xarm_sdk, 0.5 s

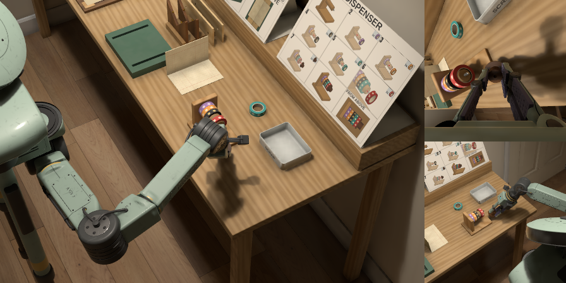R 670 -157 60, 40 38 -83, -43 -73 -54, 25. Base. Camera -11 -1215 1571, 34 55 -76, 85 -53 -1
arm.set_servo_cartesian([670.0, -157.3, 60.1, -147.2, -7.3, -35.0])
arm.set_gripper_position(176)
base.move(0.0, 0.0, 0.0)

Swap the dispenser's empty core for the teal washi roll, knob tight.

arm.set_servo_cartesian([660.1, -159.7, 56.9, -163.0, -1.6, -48.2])
arm.set_gripper_position(109)
base.move(-0.2, 0.0, 0.0)
